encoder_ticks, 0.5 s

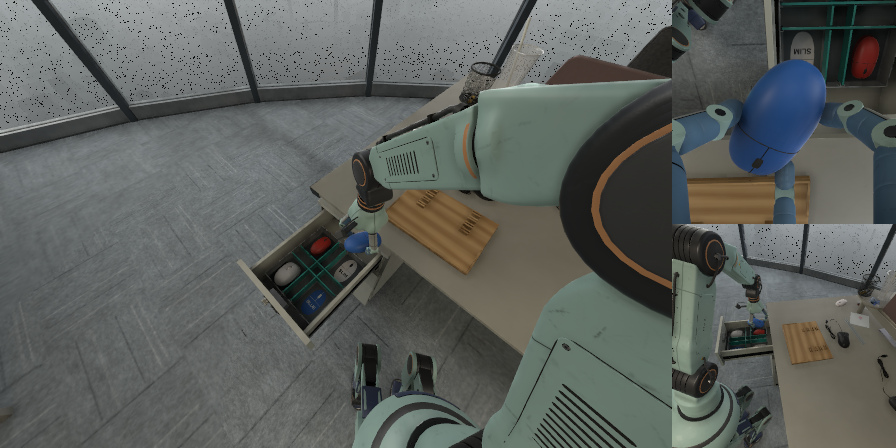R joints -27 13 112 -8 45 9, 370 195 311, 0 0 -100, 92 39 0, 61, tips 0 -43 146, 32 19 146, -31 19 146. Torso joints 146. Base. Head 9 57. Camera 53 221 845, 54 9 -84, 16 -99 0
1736,2197,3325,1962,2559,2152,61,0,-43,146,32,19,146,-31,19,146,146,0,0,2048,2152,2693

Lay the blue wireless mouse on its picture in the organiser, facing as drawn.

1528,2223,3332,1916,2557,2118,46,0,-25,143,25,6,142,-25,6,143,146,0,0,2048,2152,2693
